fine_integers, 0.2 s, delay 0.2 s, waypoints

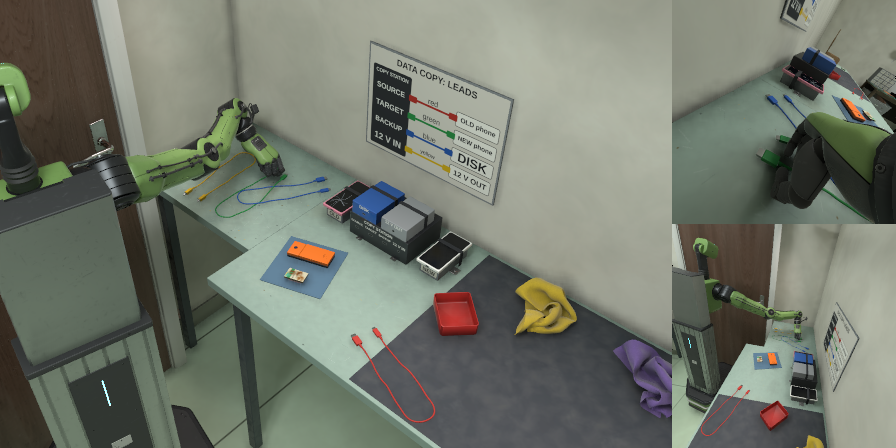R 343 -704 2, 3 -13 -99, -96 -26 1, 10, tips 18 29 107, 18 64 108, 6 44 74, -10 41 66. Base. Camera -1235 127 1305, 63 -43 -65, -55 -83 1
34317,-70366,167,24273,-18502,1556,966,1785,2926,10666,1779,6414,10760,609,4371,7439,-1023,4052,6595,0,0,0

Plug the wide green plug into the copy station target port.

34389,-70414,-856,24349,-18403,1674,917,1787,2908,10676,1771,6425,10764,598,4379,7325,-1023,4060,6515,0,0,7
